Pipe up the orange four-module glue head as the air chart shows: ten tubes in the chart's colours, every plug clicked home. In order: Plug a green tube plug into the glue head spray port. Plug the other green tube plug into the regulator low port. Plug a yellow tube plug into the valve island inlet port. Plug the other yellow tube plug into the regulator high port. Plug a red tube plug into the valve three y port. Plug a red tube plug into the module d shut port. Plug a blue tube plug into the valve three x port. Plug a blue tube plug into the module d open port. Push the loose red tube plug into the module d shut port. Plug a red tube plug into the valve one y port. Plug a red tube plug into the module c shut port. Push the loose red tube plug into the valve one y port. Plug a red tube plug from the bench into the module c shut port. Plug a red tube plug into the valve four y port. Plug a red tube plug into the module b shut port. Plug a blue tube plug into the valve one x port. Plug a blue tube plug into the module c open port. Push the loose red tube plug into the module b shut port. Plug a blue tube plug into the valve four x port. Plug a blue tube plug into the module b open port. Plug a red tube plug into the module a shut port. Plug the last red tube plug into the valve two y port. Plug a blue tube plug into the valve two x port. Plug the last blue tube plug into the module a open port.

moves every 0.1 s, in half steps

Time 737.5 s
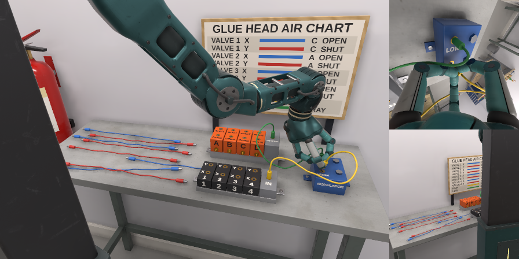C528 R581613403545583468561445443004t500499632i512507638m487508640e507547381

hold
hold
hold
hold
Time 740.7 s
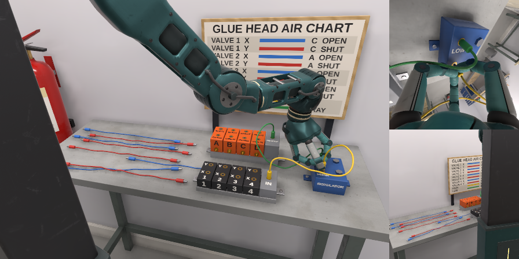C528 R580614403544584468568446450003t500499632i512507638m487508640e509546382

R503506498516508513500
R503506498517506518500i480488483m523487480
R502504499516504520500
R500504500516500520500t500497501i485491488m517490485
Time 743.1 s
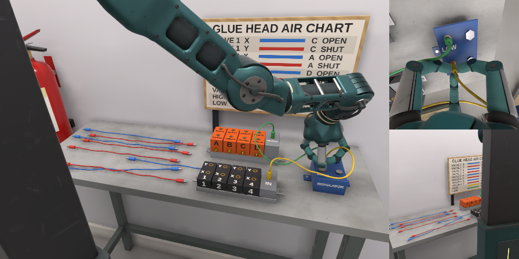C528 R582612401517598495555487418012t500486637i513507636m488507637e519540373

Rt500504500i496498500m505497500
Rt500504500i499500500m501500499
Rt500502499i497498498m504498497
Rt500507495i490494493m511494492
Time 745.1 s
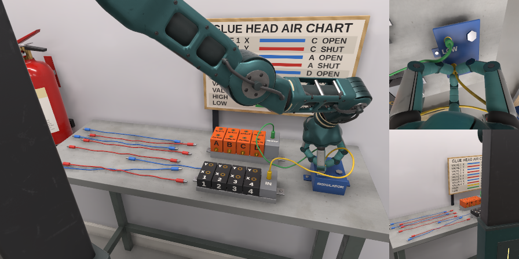C528 R582615402517598496555487418007t500489635i511506636m489506636e521537373

R499502498t500515490i479488482m522487481
R500502500t500510493i485491487m516491487
R500502500t500498498i497498495m503498495
Rt500490501i506504500m493504500
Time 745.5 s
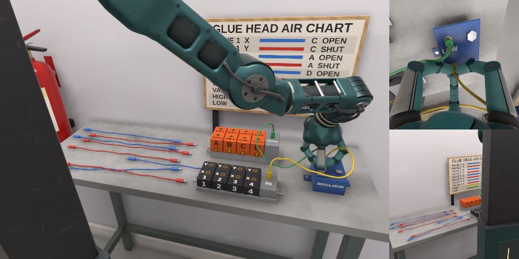C528 R582615402517598495555487418008t500488635i511506635m489506636e520539373

Rt500489501i508505501m492505500
Rt500490502i509505502m491505501
Rt500496501i505503501m495503501
Ri501501500m499501500
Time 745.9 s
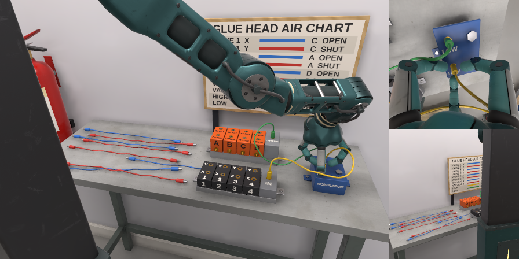C528 R582615402517598495555487418028t500478636i520511637m481511636e520539373

R497498499t500498500i501501500m498501500
R500490500t500493500i506503500m494503500
R500480500t500488503i511506504m489506504
R500462500t500486508i514508511m486508511
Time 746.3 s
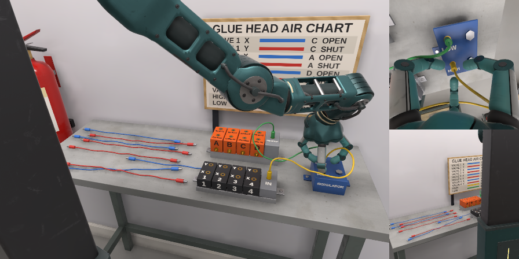C528 R581612402517598495555487418043t500470638i526515638m474515638e519540373

R498450501t500487512i512507511m488507511
R500438500
R500430500m497502503
R500428500
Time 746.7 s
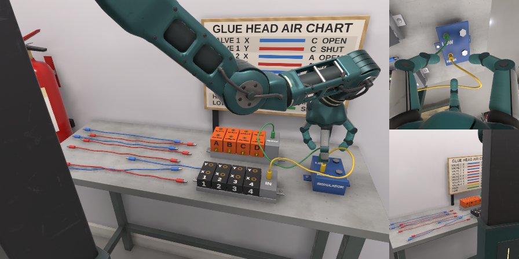C528 R581598402517598496555487418066t500459649i536521648m464521648e518541372

R500430500500502500500t500498501
R500428500503504491500t500500499
R498432504507504481500t500500499
R484450523504504485500
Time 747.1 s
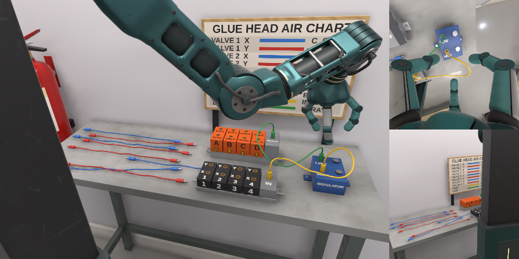C528 R581584402525597498552485416066t500459648i536521648m464521648e515544372

R468472546
R458488567
R453498577
R453506580
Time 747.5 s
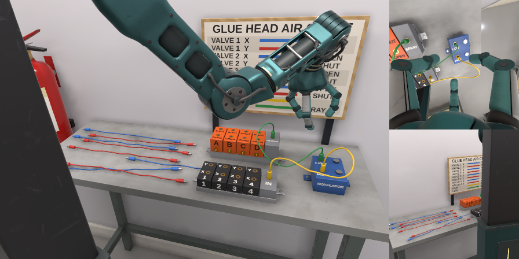C528 R572582416526597497551484416066t500459648i536521648m464521648e510546377

R451510574
R450500551505498497500
R440488526508496494500
R422480517512496492500
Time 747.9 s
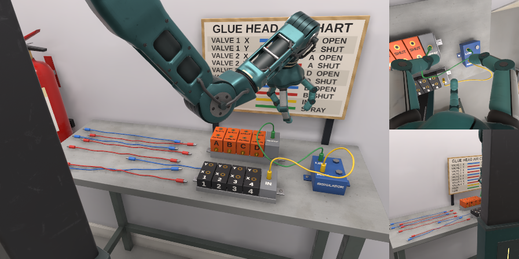C528 R561581426529596501552485416066t500459648i536521648m464521648e503550381

R405476521512496492500t500502497i497498496m503498496
R396478525511494495500t500506493i492495489m508495489
R393480527508492497500t500511489i489494489m511494489
R393486527507492500500t500511491i490494492m510494492
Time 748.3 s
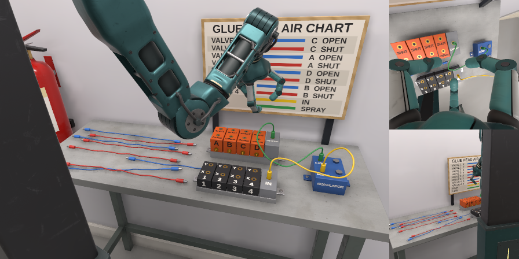C528 R539576431532594510556489418047t500468640i527516638m473516638e489558378

R394492526507492500500i491495497m509495497
R396498525506492501500i495497499m505497499
R394502526505490504500t500502500i495497500m505497500
R393510527505490504500t500503500i496498500m504498500
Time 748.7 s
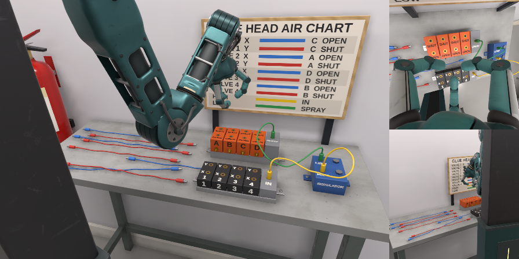C528 R517576437531594516561493421032t500473637i520512637m480512637e477562376

R394518526505490504500t500506500
R397528526503490505500t500504499i498499499m502499499
R403536525503490508500t500508496i491495494m509495494
R411554522500490507500t500502500i499500500m501500500
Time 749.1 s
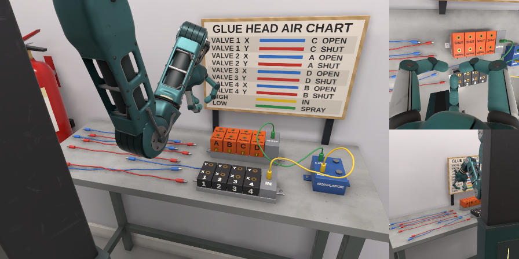C528 R496582442527594519566497425019t500480635i514508634m485508634e468564371

R425568517498492508500t500504498i494496497m506496497
R452566511497494507500t500499502i504502503m496502503
R477552506497496507500
R492530503
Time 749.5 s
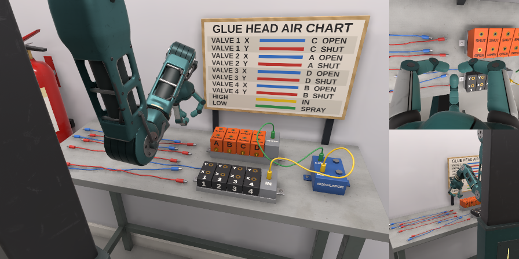C528 R487595444522596518569498428021t500480636i516509636m484509636e463565365

hold
hold
hold
hold
B499500501
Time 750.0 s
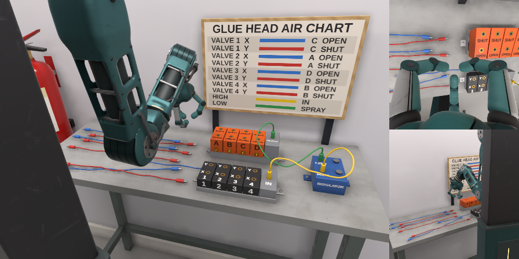C528 R487595444521596518569498428023t500480636i517510636m483510636e463565365

B493500511
B482500528
B471499550
R494496494 B465498565
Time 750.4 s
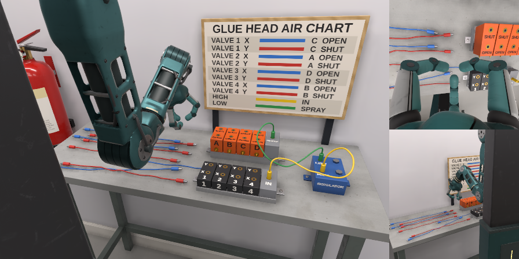C528 R479596441520596519573498431023t500480636i517510636m483510636e459565360

B465497566
R496498497 B471498556
B483498536
R508504507
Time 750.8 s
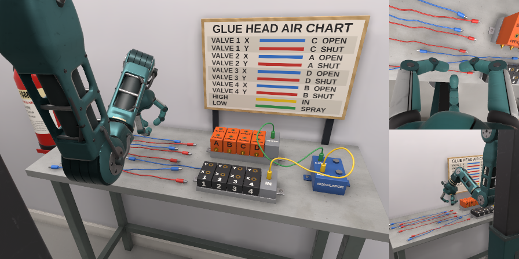C528 R457594432518596522582498442023t500480636i517510636m483510636e450565351

hold
R507504506
hold
hold
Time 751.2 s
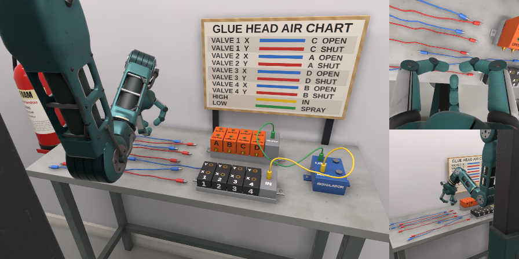C528 R458595434517596522582498443023t500480636i517510636m483510636e450565351

hold
hold
hold
hold
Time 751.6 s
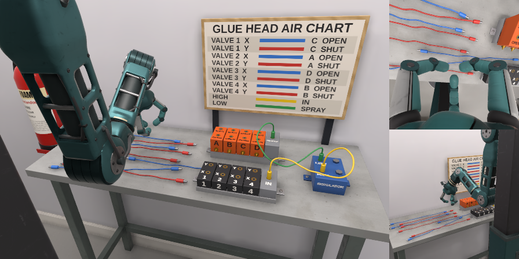C528 R458595433517596522582498443023t500480636i517510636m483510636e450565351

hold
R503486492498512496500 B500500500
R510476483496526491500
R523484462494542485500
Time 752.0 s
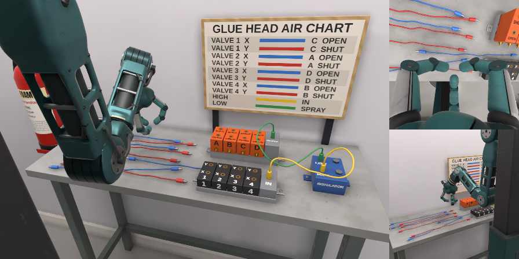C528 R458593433520596520579496438023t500480636i517510636m483510636e449565351

R537504443493554483500
R544528434492556482500
R544550434492552482500
R540568444493544483500
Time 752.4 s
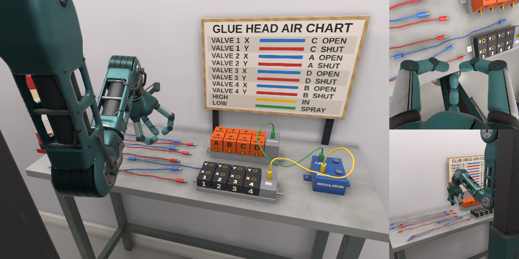C528 R467598419538593502546483413023t500480636i517510636m483510636e448566341

R534580457495538487500
R529588471495532489500
R526592478496528491500
R521574487499518492500
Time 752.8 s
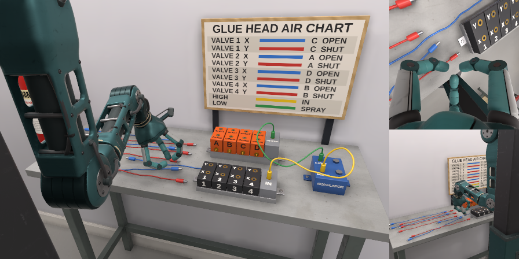C528 R474613412544589490524478406023t500480636i517510636m483510636e447566336

R514552492500508496500
R505526496
R501510497
hold
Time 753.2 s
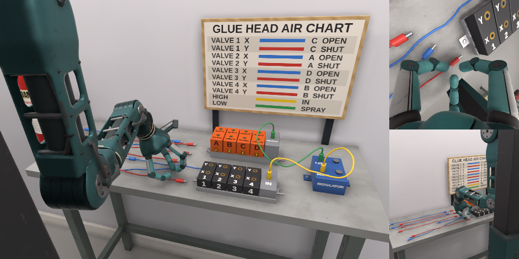C528 R476622410545588487518477404023t500480636i517510636m483510636e447566335

hold
R506512500500496500500t500501500
R514524496498492501500t500503499i497498499m503498499
R517530493t500501500i499499500m501499500
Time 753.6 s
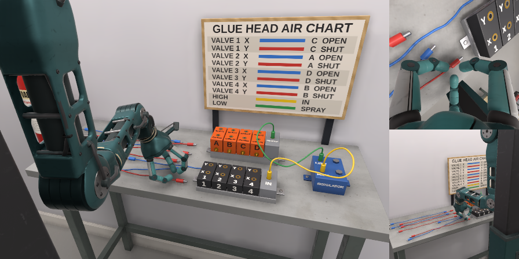C528 R477625410545588488520476405022t500481636i517510636m483510636e447565335

R513526495t500502499i498499499m502499499
R507520497t500499501i501500501m500500501
R504516500t500502501i498499501m502499501
R503512501t500504501i496498501m504498501
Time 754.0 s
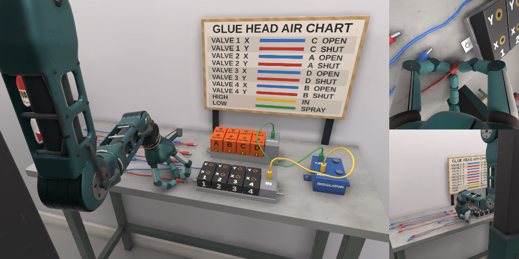C528 R479629409545588488521476405019t500483636i516509636m485509636e447565335

R500510500
R502512499500500500500t500504500i495497500m500500501
R502512499t500502500m499501500
Rt500499500
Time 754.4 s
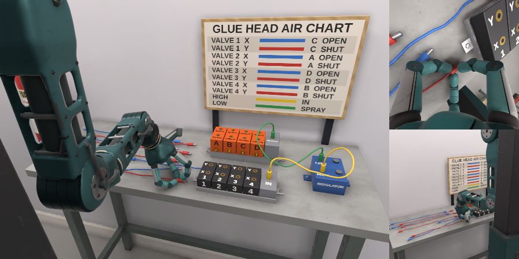C528 R479629410546588489521477405014t500486637i514508636m486508637e447565335

Ri496497500
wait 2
Ri500500501
Rt500503499i497498499m503499499
Rt500504497i495497497m505497497
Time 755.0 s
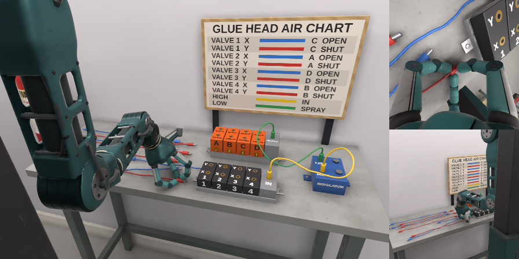C528 R479629410546588488521476405014t500486636i513508636m486508636e447566335

Rt500505497i494496497m506497497
hold
Ri496498499m505497497
hold
Ri498499501
hold
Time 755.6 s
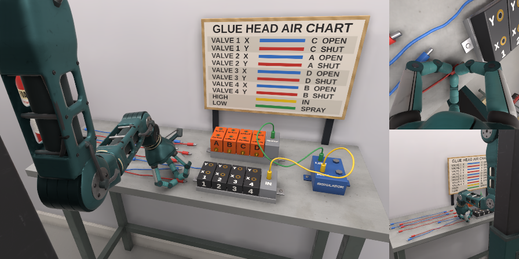C528 R479629409545588488522476405009t500487636i510506633m487508635e447566335

hold
R500496500i500500502m505496496
R500482500502502499500
R504460500509504501500t500505497m506495496
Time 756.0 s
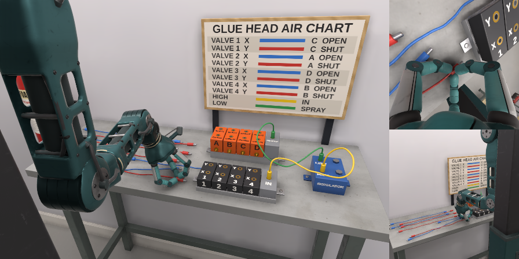C528 R479627410545589489521477405009t500487636i509505634m487508636e447566335

R507438497518508506500t500503498i501501502m504496497
R520412496533522517500m504496497
R536398498544534527500m504496497
R561400501548544532500t500504497i500500501m505495496
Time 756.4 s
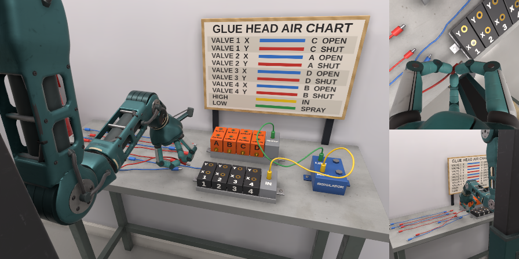C528 R484609409531595505505504400010t500487636i510506635m487508636e443565329

R581416503547548535500m506495495
R602440505549548538500i499500500m506495495
R613464505547548539500m506494495
R618494503544546542500t500505497m506494495
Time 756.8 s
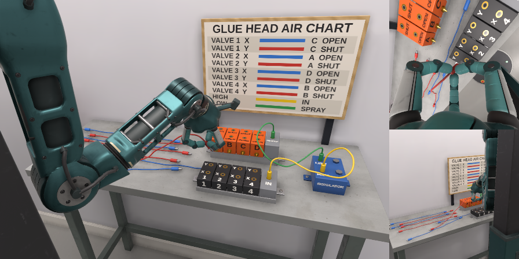C528 R505598411510595531466532412009t500487636i510506635m487508636e441565337

R614518502543544547500m506494495
R598542500543540551500i499500501m505495496
R575558499541534552500m505494495
R545558499530526541500m506494495
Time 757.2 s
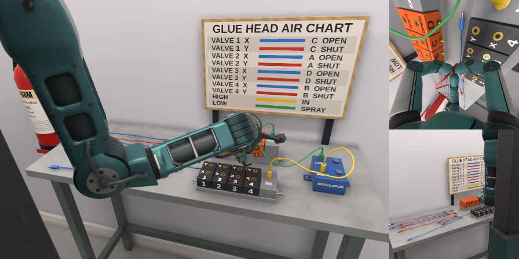C528 R523607412488581558432536436009t500487636i510506635m487508636e454566345

R519546499516516528500m506494495
R503526501506508515500m505494495
R500510500t500503497i501501501m504496496
Rm504496496
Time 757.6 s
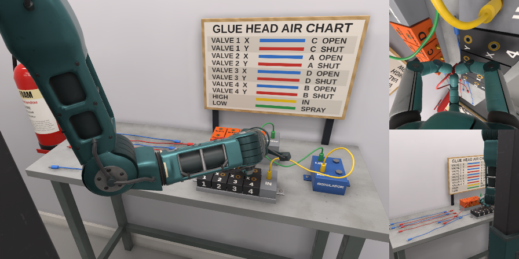C528 R524611412484576562426532441009t500487636i510506635m487508636e458565346

Rm504495496
Rm504495496
R503504497500502500500m504495496
R505506491498504501500m504495496
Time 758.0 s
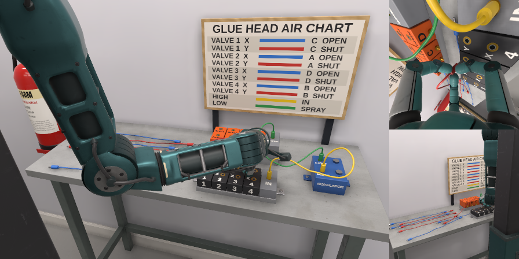C528 R525612411484577562425532442010t500487636i511506635m487508636e458565346

R506508489499504503500m504495496
R506508489499504503500m504495496
R502508495m504495496
R496508502500502500500m504495496
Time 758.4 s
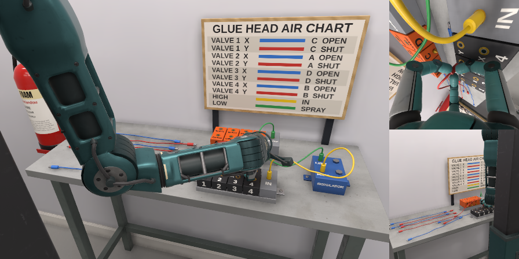C528 R525613410485577562423531444010t500487636i511506635m487508636e458565345

R493506505m504495496
R493506505m505495496
R493506505t500504497m505495495
R495504504t500504498m504495496
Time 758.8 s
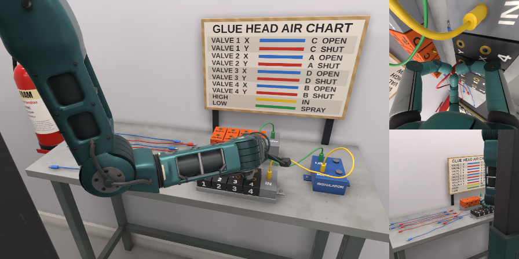C528 R525614410485577562423531444010t500487636i511506635m487507636e457565345

R497504503m505495496
Ri500500501m505494495
R499504498t500505497i499500501m506494495
R500506496m506494495
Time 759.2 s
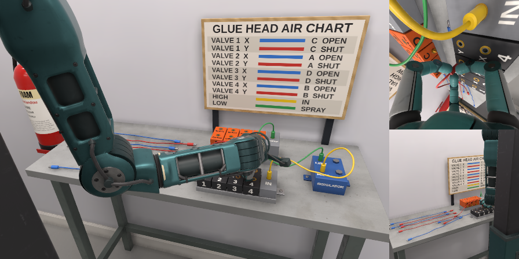C528 R525614410485577563423531444010t500487636i510506635m487507636e457565345

R504506494496500500500m506494495
R503504492490500498500m505494495
R503504492490500498500m505494495
R503504492490500498500t500504498i497498497m505495496
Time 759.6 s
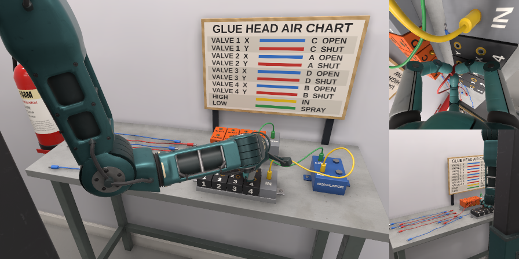C528 R525614409486580559424529442009t500487636i510506635m487507635e457565345

R503504492488500498500m505495496
R501504493486500497500m505495496
R502504495m505495496
R501504497m505495496
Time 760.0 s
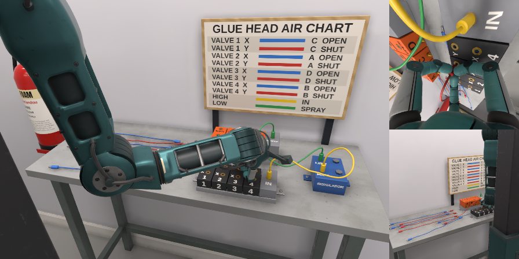C528 R525615408487584553424526441007t500487636i507504632m487508635e457565346

Rm505495496
Rm505495496
Rm505495496
Rm505495496
Rm505495496
Rm505495496
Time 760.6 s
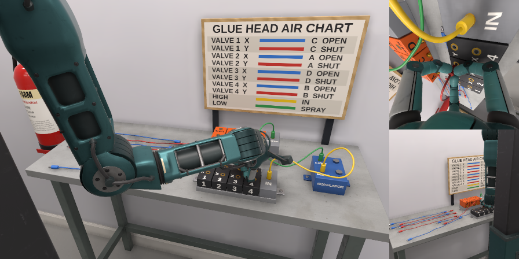C528 R525615408488584553424526441007t500487636i507504632m487507635e457565346

R500504500495498498500t500507496i496498498m509492493
R498506505486492493500t500511492i491495493m514489488
R499506507480490489500t500512491i490494492m515488487
R500506504476494490500i491495493m515488487
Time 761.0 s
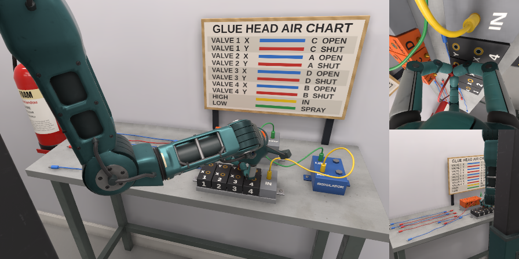C528 R525615408489588546428525436006t500487636i506504632m487508635e457565346

R501504502475498493500t500507495i495497496m509493493
R500504500476500495500t500501499i499500500m501499499
R501502497479498496500t500499500i501501500m499500500
R499500498483494496500t500498500m499501500
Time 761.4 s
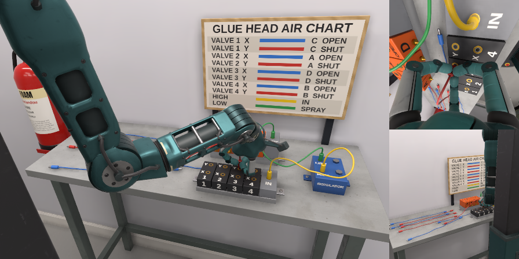C528 R525616408493595530430516431008t500486636i506503632m486508635e458565348

R499498503486490497500t500497500i503502501m498501500
R498496505488490498500t500497500i503502501m498501500
R500494504490490498500t500497500i503502501m497502500
R497494503491490499500i503502500m498501500
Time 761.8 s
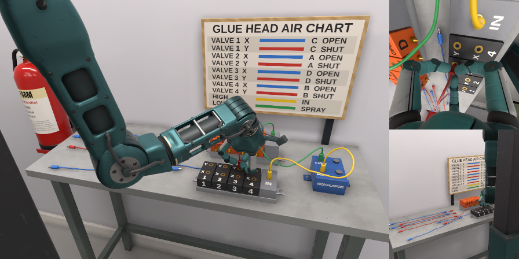C528 R525615408493597522435512425014t500483636i509505633m484509636e460565350

R497494503491490499500t500498500i505503502m499500500
R499494503490490498500i505503503m501500501
R501494502493492499500i505503503
R499496503496494500500i503502502
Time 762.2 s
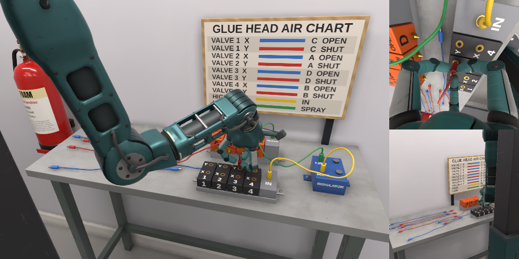C528 R525614409492598516440508421019t500482636i514508635m484510636e462564351

hold
Ri501501501
Rt500505501i497498501m504498500
hold
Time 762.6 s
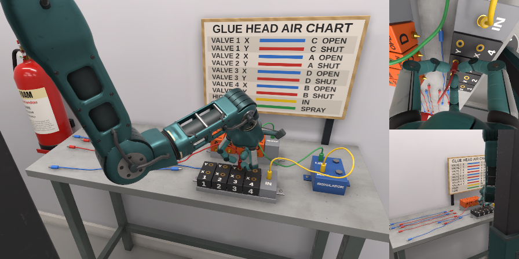C528 R525614409492599515441507420017t500483637i515509636m485509637e463564352

Rt500505500i496498500m504497500
Rt500505500i496497500m504497500
Rt500500499i496497500m502499500
Rt500499500i496498500m500500499
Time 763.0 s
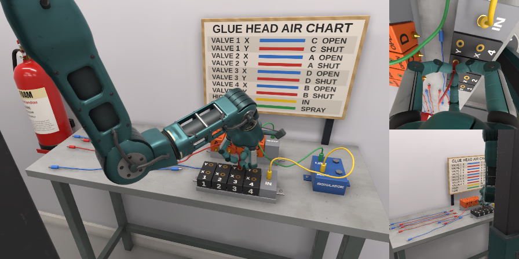C528 R525614409492599515441507420010t500487637i511506637m488507637e463564352

Rt500502498i498499498m503498498
Rt500508496i493496494m509495494
Rt500511493i489494490m513492490
Rm512493491
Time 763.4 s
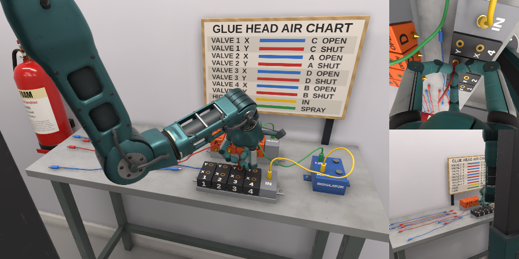C528 R525614409492599515441507420007t500488636i510506636m489506636e463564352

R500502500t500509494
R500506500
R500510500i488493490m512493491
R501514502t500510493i486492488m514492489
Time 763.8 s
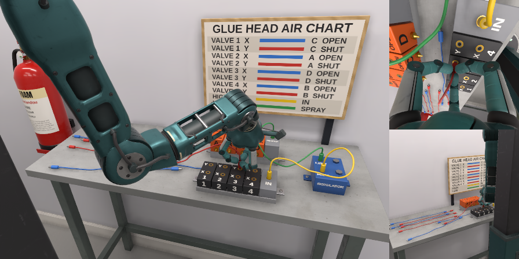C528 R525614409492599515441508420007t500488636i510506636m489506636e463564352

R501518502t500511492i485491487m515491488
R499520503t500512492m516490488
R499522503
R499526503
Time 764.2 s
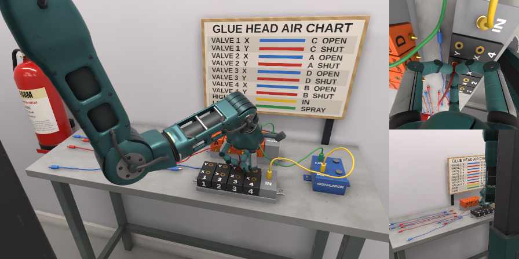C528 R525616409492599515441508420007t500488635i510506635m489506636e463564352

R499524503
R499526503
R499528503
hold
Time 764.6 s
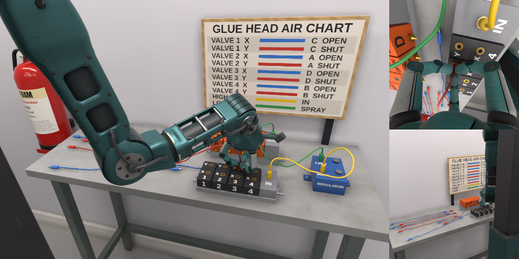C528 R525616409493598516441509420007t500488635i510506634m489506635e463564352

hold
R498512501
R500502500t500511493i486492491m515491489
R500500500t500504498i495497497m506497497
Rt500499499i500500499m500500499
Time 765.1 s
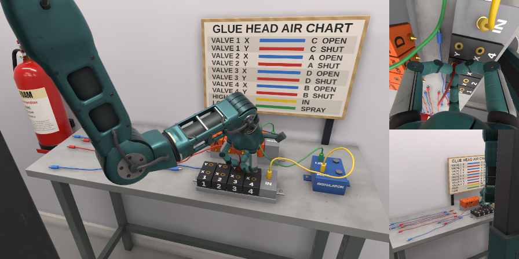C528 R525616409492599515441507420007t500488635i510506635m489506636e463564352

Ri501501499m499501499
Rt500498499i502501499m498501499
Rt500498500i503502500m498501500
Rt500494501i505503501m495503500
